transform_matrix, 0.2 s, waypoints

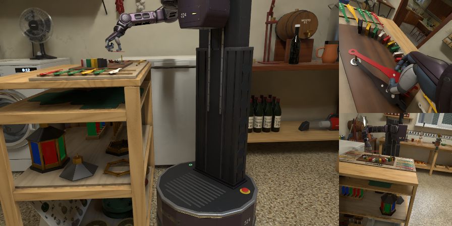R 208 -498 912, 3 17 -98, 99 -14 0, 13, tips 14 18 91, 15 51 92, 5 36 58, -8 34 52, -18 34 46. Base. Camera 879 758 944, -62 -74 -27, -76 65 -2
matrix: 0.139 0.990 0.028 0.208 0.975 -0.141 0.171 -0.498 0.173 0.004 -0.985 0.912; gripper: 0.013; thumb: 0.014 0.018 0.091; index: 0.015 0.051 0.092; middle: 0.005 0.036 0.058; ring: -0.008 0.034 0.052; little: -0.018 0.034 0.046
base: 0.000 0.000 0.000

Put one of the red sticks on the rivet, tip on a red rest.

matrix: 0.141 0.990 0.026 0.209 0.975 -0.143 0.167 -0.499 0.169 0.002 -0.986 0.910; gripper: 0.010; thumb: 0.014 0.019 0.090; index: 0.016 0.047 0.090; ring: -0.008 0.034 0.051
